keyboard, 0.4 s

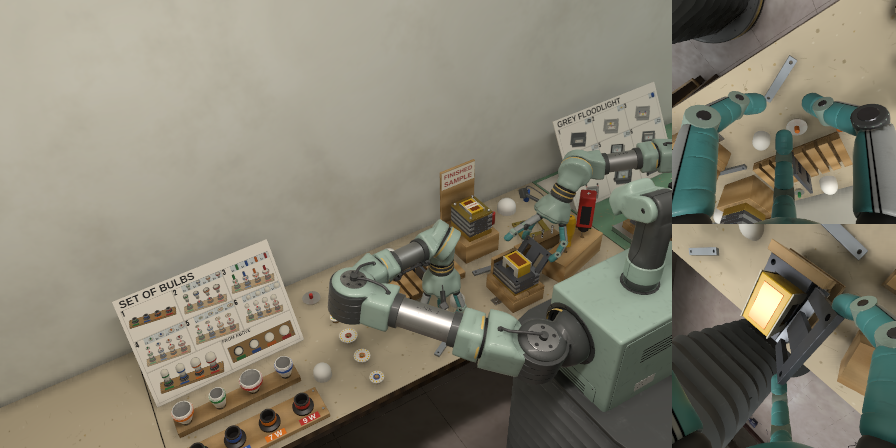R 399 1184 1281, -45 87 -22, 78 50 39, 137, tips 0 -112 126, 53 24 147, -53 24 147. L 127 1194 1078, 0 100 0, -90 0 -45, 38, tips 0 27 147, 23 -14 147, -23 -13 147. Base. Camera 1344, -7 63 77, 99 12 0

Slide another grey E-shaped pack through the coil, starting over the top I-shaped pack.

R> d9 f25 w5 x15
